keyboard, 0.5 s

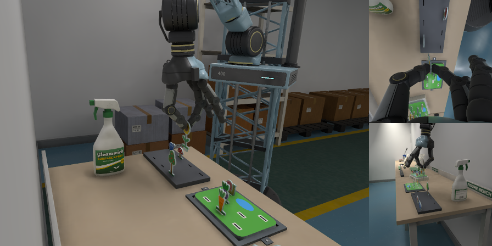R 15 200 724, 10 99 6, 87 -12 47, 0, tips 0 -11 175, 30 98 175, 0 9 177, -30 98 175. Camera 396, 1 27 96, 100 -5 0

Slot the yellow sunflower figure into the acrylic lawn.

> d49 f59 s74
